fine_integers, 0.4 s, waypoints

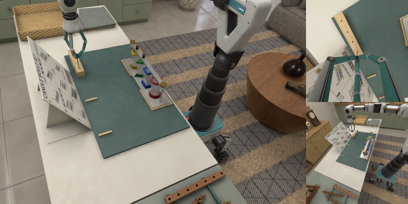R 727 -310 924, 0 1 -100, -54 84 1, 9, tips 0 -9 199, 9 6 199, -10 6 199. Base. Camera 881 711 1664, -37 -58 -73, -89 44 10
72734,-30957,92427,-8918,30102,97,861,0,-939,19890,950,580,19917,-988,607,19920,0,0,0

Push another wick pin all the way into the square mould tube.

71378,-30135,100044,-8917,30101,94,0,0,177,19490,-458,-199,19303,463,-281,19274,3,-19,1
